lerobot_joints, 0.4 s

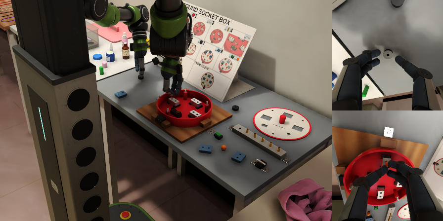R joints -44 9 68 14 -105 28, 353 62 71, 15 4 -99, 95 27 15, 0, tips 0 -7 145, 12 9 147, -12 4 145. L joints 24 3 70 21 -102 36, 393 325 39, 3 6 -100, -49 -87 -7, 33, tips 0 26 146, 12 -24 147, -12 -24 147. Torso joints 816. Base. Camera -493 -922 836, 53 65 -55, 77 -63 1
{"right_j1.pos": -43.8, "right_j2.pos": 9.1, "right_j3.pos": 68.3, "right_j4.pos": 14.4, "right_j5.pos": -105.1, "right_j6.pos": 28.3, "right_grip.pos": 0, "right_thumb_x.pos": 0.0, "right_thumb_y.pos": -7.0, "right_thumb_z.pos": 145.1, "right_index_x.pos": 11.5, "right_index_y.pos": 9.2, "right_index_z.pos": 147.2, "right_middle_x.pos": -11.5, "right_middle_y.pos": 4.3, "right_middle_z.pos": 145.1, "left_j1.pos": 24.0, "left_j2.pos": 2.8, "left_j3.pos": 69.8, "left_j4.pos": 21.1, "left_j5.pos": -102.1, "left_j6.pos": 35.7, "left_grip.pos": 26, "left_thumb_x.pos": 0.0, "left_thumb_y.pos": 25.5, "left_thumb_z.pos": 145.5, "left_index_x.pos": 11.5, "left_index_y.pos": -24.0, "left_index_z.pos": 147.0, "left_middle_x.pos": -11.5, "left_middle_y.pos": -24.5, "left_middle_z.pos": 146.7, "t1.pos": 816.3, "forward.pos": 0.0, "left.pos": 0.0, "turn_left.pos": 0.0}

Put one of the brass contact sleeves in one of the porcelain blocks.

{"right_j1.pos": -43.8, "right_j2.pos": 9.7, "right_j3.pos": 66.2, "right_j4.pos": 14.3, "right_j5.pos": -103.6, "right_j6.pos": 28.0, "right_grip.pos": 0, "right_thumb_x.pos": 0.0, "right_thumb_y.pos": -2.3, "right_thumb_z.pos": 142.8, "right_index_x.pos": 11.5, "right_index_y.pos": 1.5, "right_index_z.pos": 144.2, "right_middle_x.pos": -11.5, "right_middle_y.pos": 3.6, "right_middle_z.pos": 144.9, "left_j1.pos": 24.0, "left_j2.pos": 2.8, "left_j3.pos": 69.8, "left_j4.pos": 21.1, "left_j5.pos": -102.1, "left_j6.pos": 35.7, "left_grip.pos": 26, "left_thumb_x.pos": 0.0, "left_thumb_y.pos": 25.6, "left_thumb_z.pos": 145.5, "left_index_x.pos": 11.5, "left_index_y.pos": -24.1, "left_index_z.pos": 147.0, "left_middle_x.pos": -11.5, "left_middle_y.pos": -24.0, "left_middle_z.pos": 146.7, "t1.pos": 816.3, "forward.pos": 0.0, "left.pos": 0.0, "turn_left.pos": 0.0}
